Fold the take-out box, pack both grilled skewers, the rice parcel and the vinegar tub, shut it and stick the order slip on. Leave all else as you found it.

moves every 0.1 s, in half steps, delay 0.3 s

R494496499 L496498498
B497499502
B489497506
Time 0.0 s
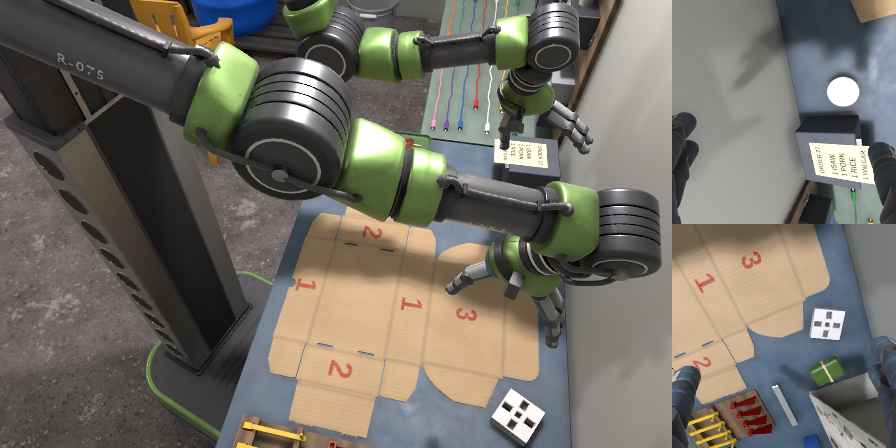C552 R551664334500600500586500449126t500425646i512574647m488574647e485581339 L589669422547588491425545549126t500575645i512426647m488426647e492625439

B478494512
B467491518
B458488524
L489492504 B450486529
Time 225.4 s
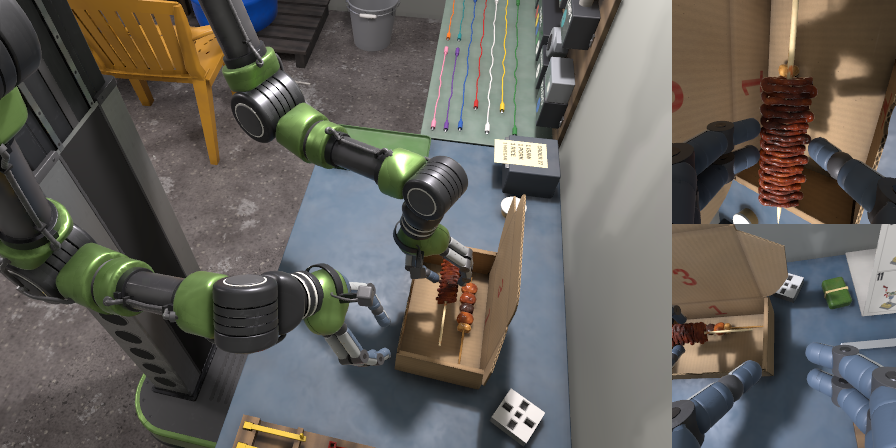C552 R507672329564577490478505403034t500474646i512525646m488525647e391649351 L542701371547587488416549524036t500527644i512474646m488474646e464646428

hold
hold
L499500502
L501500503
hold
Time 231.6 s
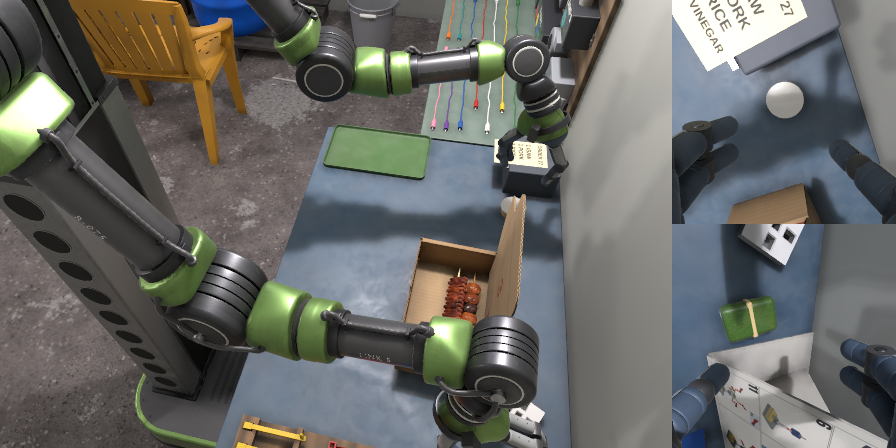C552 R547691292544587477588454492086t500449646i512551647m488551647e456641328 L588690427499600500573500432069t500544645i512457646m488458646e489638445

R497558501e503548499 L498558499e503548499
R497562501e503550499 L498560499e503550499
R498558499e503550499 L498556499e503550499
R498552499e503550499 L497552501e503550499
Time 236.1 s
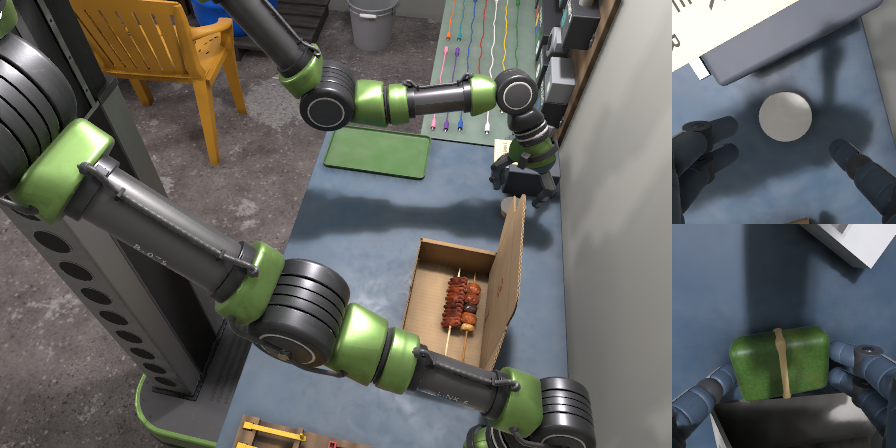C552 R551719290516597484598483491067t500457645i512541646m488542647e476643322 L588708427499600500573501432069t500544645i512457646m488458646e489655445

R437440529489510451500
R413436542491520448500
R399436564498540446500
R402440588508558449500
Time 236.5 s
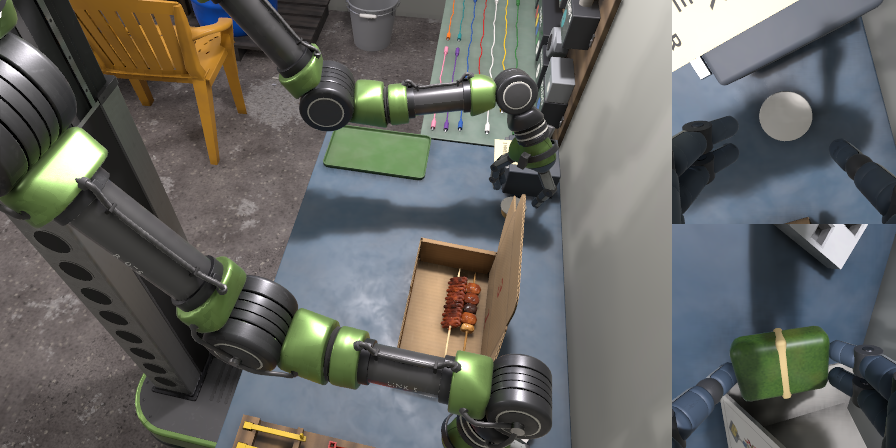C552 R547711291534592480593464492067t500457645i512541646m488541647e461655327 L588708427499600500573500432069t500544645i512457646m488458646e489655445

R419452613518572460500
R440466633527576473500
R465478647535580490500
R487488652540580503500
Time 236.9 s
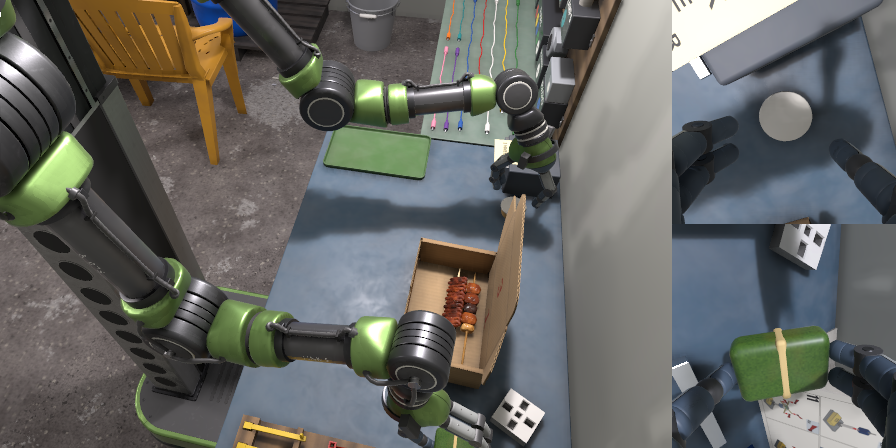C552 R531699303555576466571436472067t500457645i512541646m488541647e429668338 L588708427499600500573500432069t500544645i512457646m488458646e489655445

R508498653543582511500
R525506654544580513500
R537510652545580516500
R543510653547580517500
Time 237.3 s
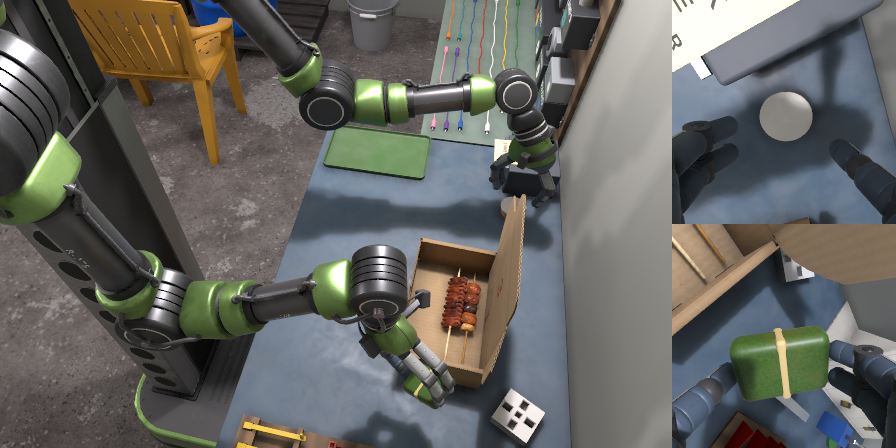C552 R525696324546579458548439437067t500457645i512541646m488541647e426669341 L588708427499600500573500432069t500544645i512457646m488458646e489655445

R544510651547578521500
R545510649548574526500
R542510632544566529500
R534508610538554528500
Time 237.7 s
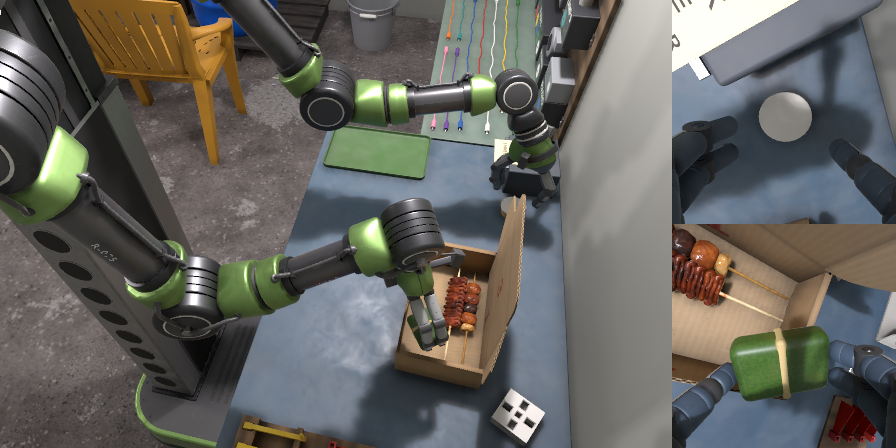C552 R529698349519591464515461409067t500457645i512541646m488541647e439666344 L588708427499600500573500432069t500544645i512457646m488458646e489655445

R524504574528536521500
hold
R505498513
hold
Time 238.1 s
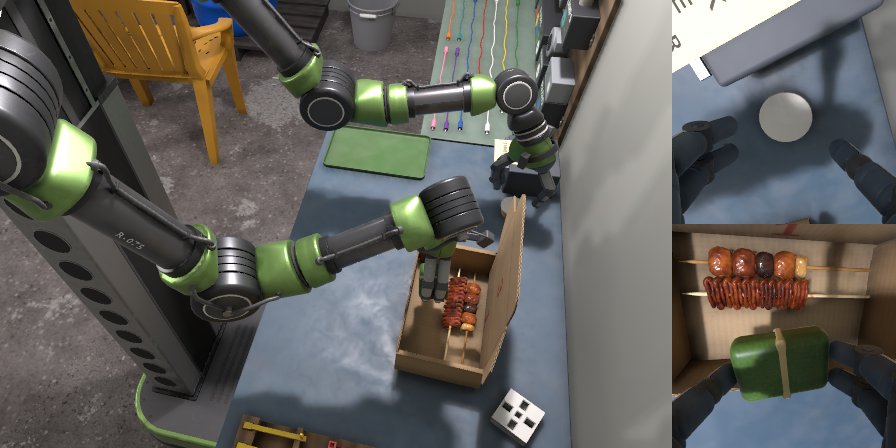C552 R536700373494599485481484403067t500457645i512541646m488541647e452661349 L588708427499600500573500432069t500544645i512457646m488458646e489655445

hold
hold
hold
R497524501
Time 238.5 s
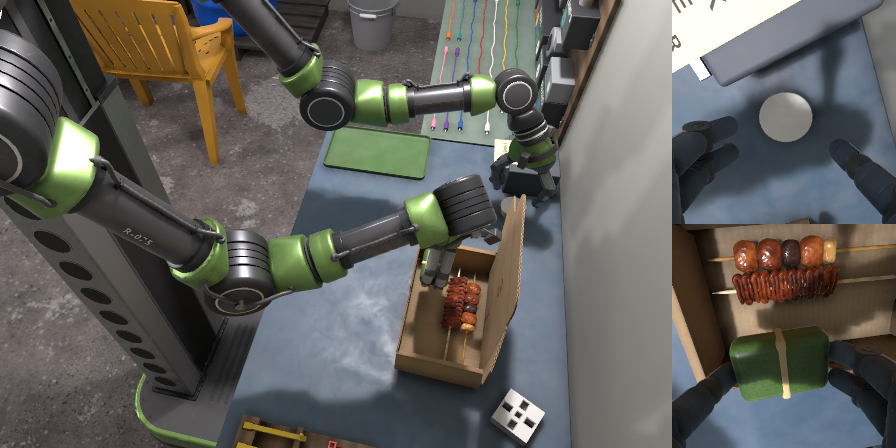C552 R537700378488599492474489404067t500457645i512541646m488541647e456659349 L588708427499600500573500432069t500544645i512457646m488458646e489655445

R496550500
R493572501
R496576500
R496572500
R498562499
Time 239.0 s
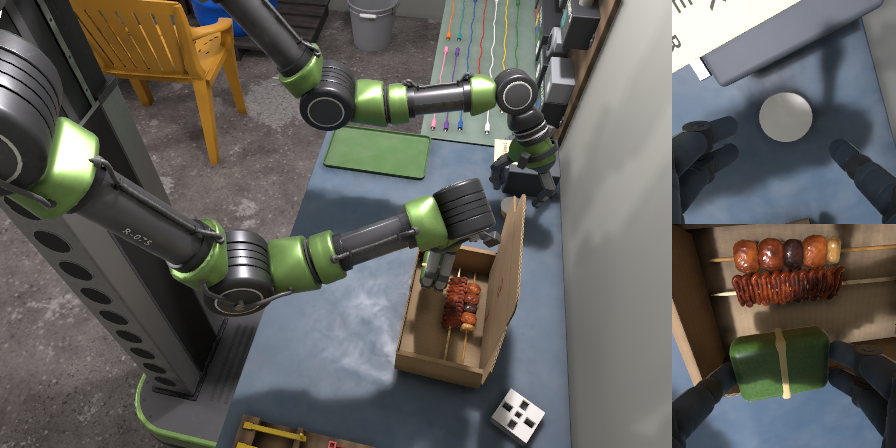C552 R537704378488599493474490404067t500457645i512541646m488541647e455659349 L588708427499600500573500432069t500544645i512457646m488458646e489655445

R505548498
R511532496
R511516496
hold
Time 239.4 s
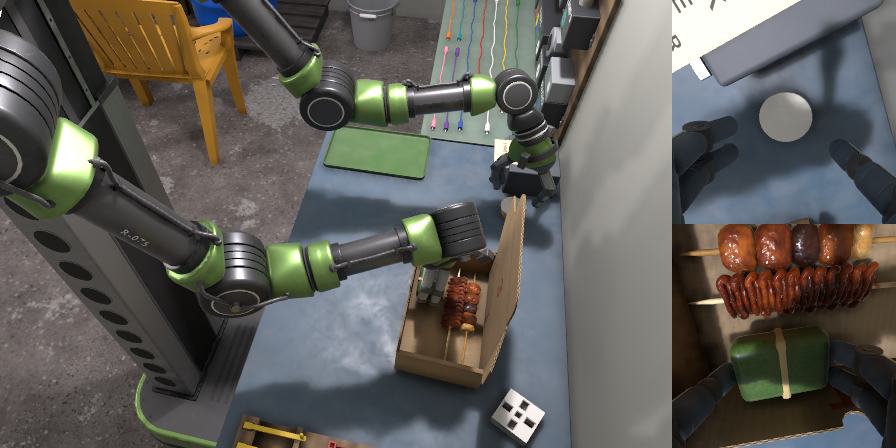C552 R537717378488599493474489404067t500457645i512541646m488541647e454660349 L588708427499600500573500432069t500544645i512457646m488458646e489655445

hold
hold
Rt500507500i500495500m500495500 L501522498
Rt500502500i500498500m500498500 L505544498499500497500
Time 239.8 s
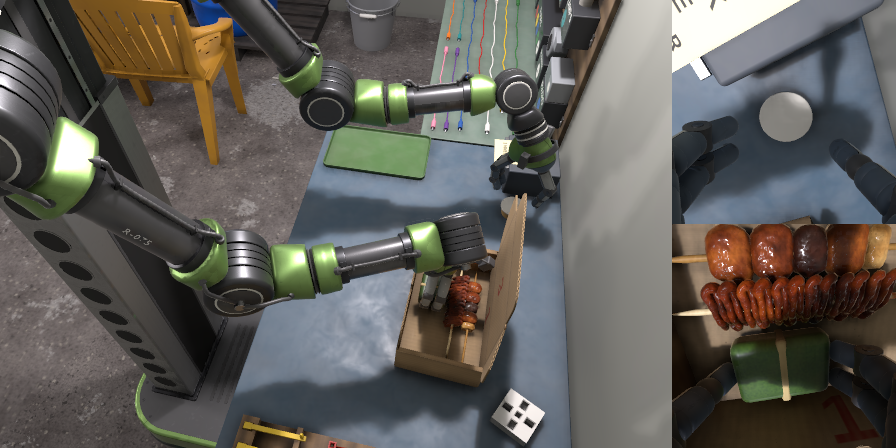C552 R539721378488599493474490404067t500457645i512541646m488541647e456659349 L588708427499600500573500432069t500544645i512457646m488458646e489655445

Rt500499500i500501500m500501500 L503558497
R498494499t500498500i500502500m500502500 L503556499
R497468497t500497500i500503500m500504500 L501548498
R496434494t500496500i500504500m500505500 L498540499
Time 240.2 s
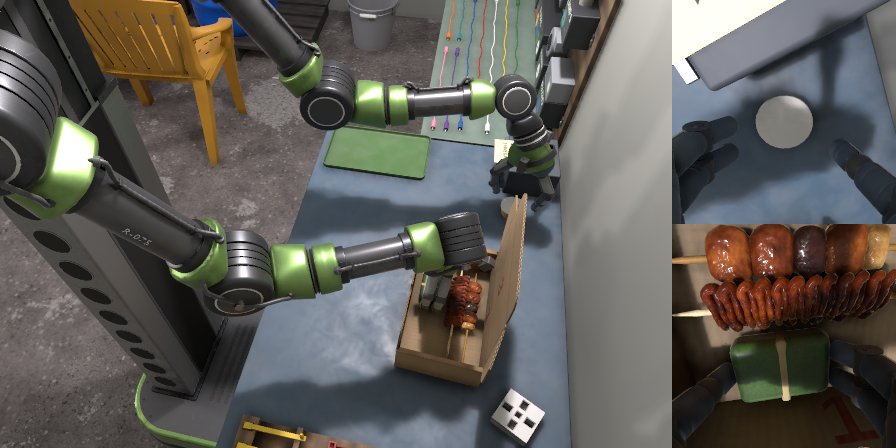C552 R539721378488599492474489404068t500456645i512541646m488541647e456659349 L588712427500600500573500432069t500544645i512457646m488458646e489655445

R494402489t500493500i500507500m500507500 L498524499
R491392485501500498500t500495500
R492418488t500497500
R494454493m500501500
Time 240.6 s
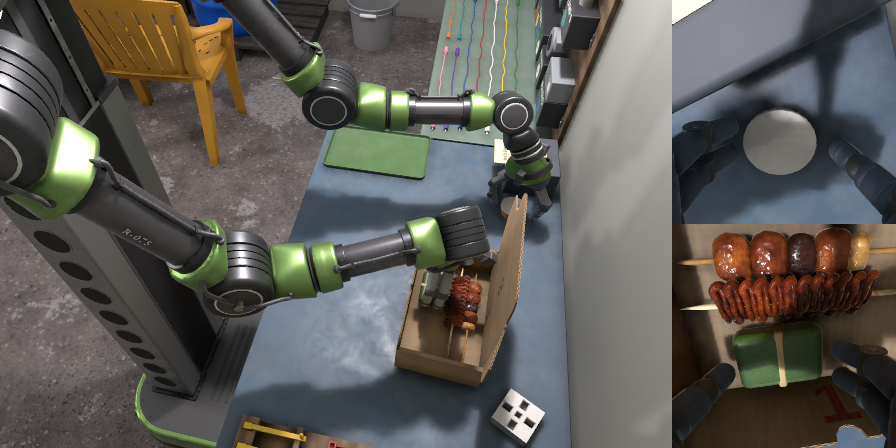C552 R539714377488599493474490404076t500453645i512545646m488546647e455659349 L589721427500600500573499432069t500544645i512457646m488458646e490654445

hold
hold
hold
hold
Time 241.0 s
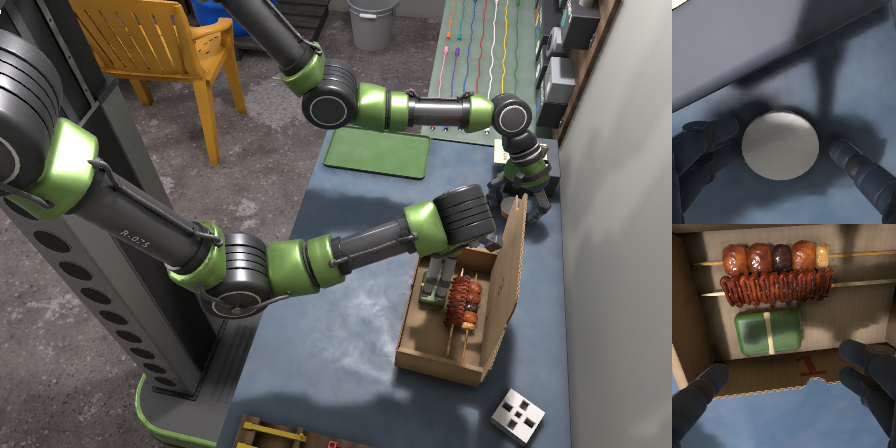C552 R538702375489599493474490404084t500449645i512550646m488550647e455660348 L589721427501600500573499432069t500544645i512457646m488458646e490654445

hold
L496498498
R496500498
L496498498
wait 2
R475466467498500484500t500505500i500495500m500496500 Lt500496500i500504500m500504500
R452436435497498468500m500495500 Lt500488500i500512500m500512500
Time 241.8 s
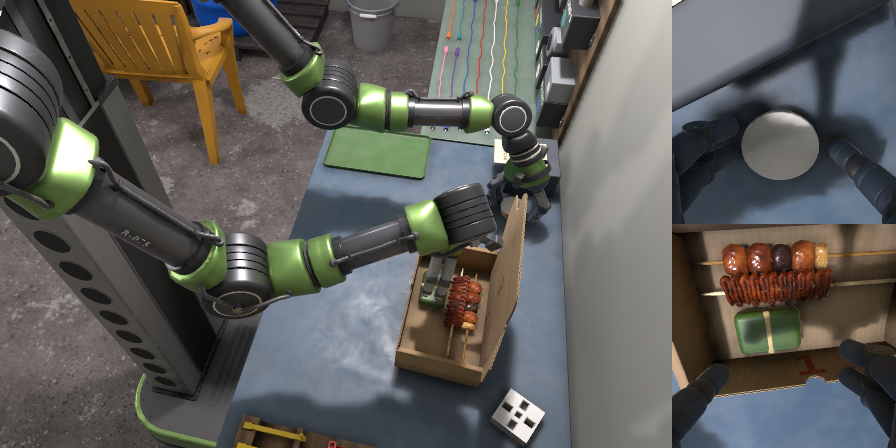C552 R538702375489599493474490404084t500449645i512550646m488550647e455660348 L589722427501600500573499432069t500544645i512457646m488458646e490655445

R427418404495498452500t500505500i500494500 Lt500488500i500512500
R414420389495496443500t500505500i500495500m500495500 Lt500488500i500512500m500512500
R408424382495496438500t500505500i500495500m500495500
R407426380495496438500i500497500m500497500 Lt500497500i500502500m500502500
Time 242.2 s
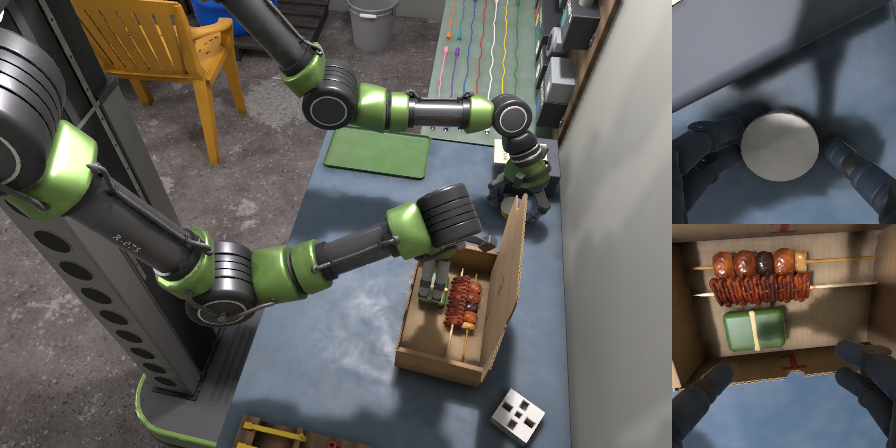C552 R533694367504600492473493404076t500453645i512546646m488546647e444664345 L589722427500600499573499432052t500535645i512466646m488466646e490655445

R409426380495498438500m500498500 Lt500494498i500504499m500503499
R413428382494498440500 Lt500492498i500506499m500504499
R423438398493498447500m500499500 Lm500505499
R436450419494498456500 L498492499t500492499i500508499m500507499
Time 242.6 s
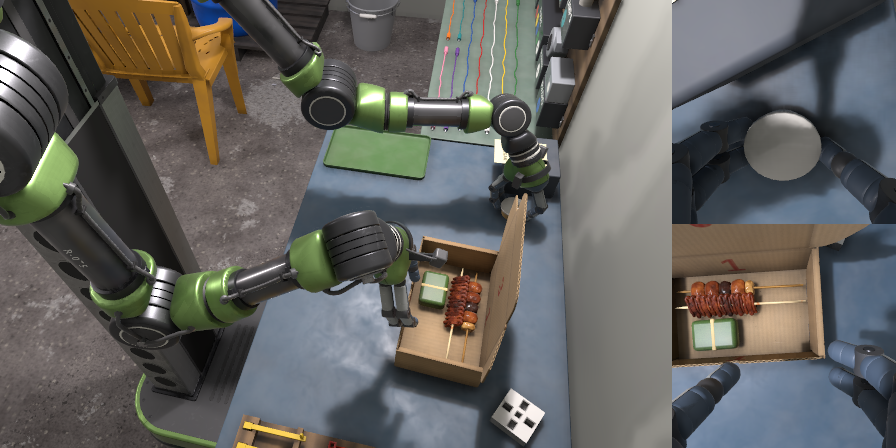C552 R520683350535593491474500403068t500457645i512542646m488542647e422669341 L589721427501600500573499432045t500532646i512469647m488470647e490654445

R459468449495500472500 L497464501
L496432500500502500500t500492498i500508498
L481394498500512500500
L458374490501524503500
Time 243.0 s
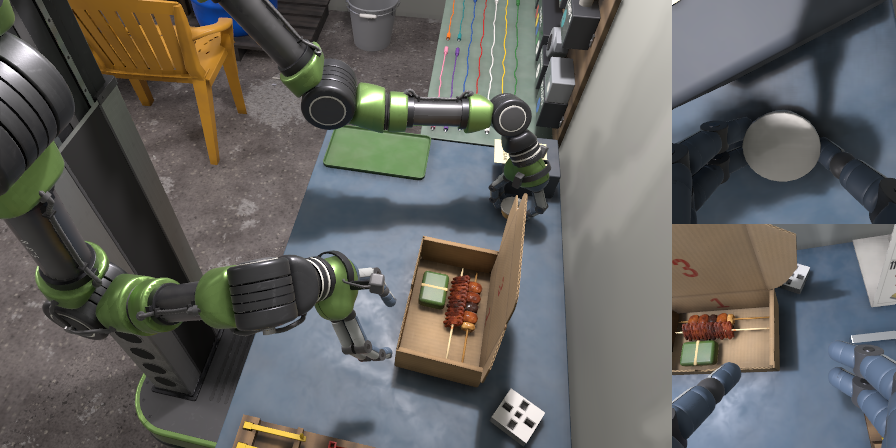C552 R508673333561579489476505403067t500458645i512542646m488542647e399668346 L589721427501600500573499432043t500530645i512469647m488470646e490654445

L422382474501536503500
L388410457501546503500
L360448440501550503500
L349478426501552503500
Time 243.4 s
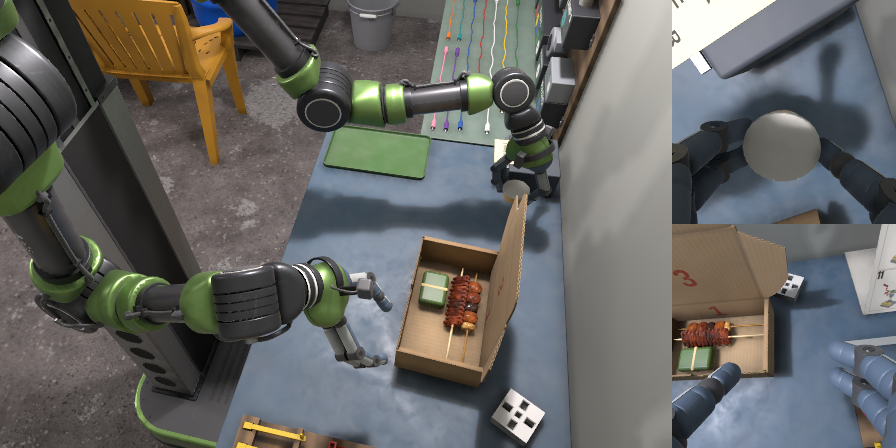C552 R508672331563576488476505403067t500458645i512542646m488542647e395667348 L585704426500600500567499426042t500530645i512469646m488471646e488656445

R498498499 L359498404501552503500
L377506384499554502500
L402510362499554502500
L420512346499554502500
